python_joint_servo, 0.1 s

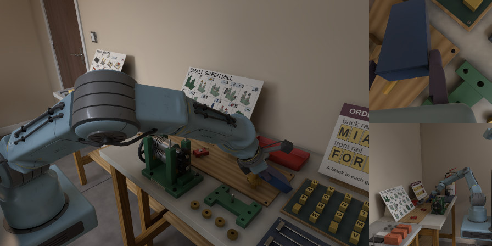R joints 79 57 58 94 -92 34 -128, 554 -443 941, 53 -28 -80, -63 -76 -15, 72. Torso joints 516. Base. Camera 0 -670 1369, 64 64 -42, 71 -71 -1
arm.servo_j([1.373, 0.988, 1.005, 1.648, -1.614, 0.599, -2.242])
arm.gripper.move(0.072)
torso.move(0.516)
base.move(0.000, 0.000, 0.000)

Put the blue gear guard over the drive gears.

arm.gripper.move(0.032)
